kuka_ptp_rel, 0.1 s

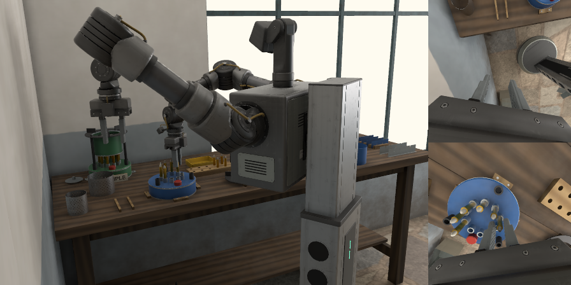R joints 106 4 -114 83 -69 19 -24, 559 -61 110, 0 0 -100, 23 -97 0, 18. L joints 149 43 -129 116 -79 38 99, 431 350 320, 0 0 -100, -80 -61 0, 41. Torso joints 681. Base. Camera -462 1057 582, 58 -78 -25, -81 -59 -3

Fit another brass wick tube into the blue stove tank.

R: PTP_REL {A1 1.60, A2 0.20, A3 0.40, A4 0.19, A5 -0.73, A6 1.45, A7 -0.16}
L: PTP_REL {A1 -0.04, A2 0.03, A3 -0.01, A4 0.02, A5 0.03, A6 -0.05, A7 0.02}
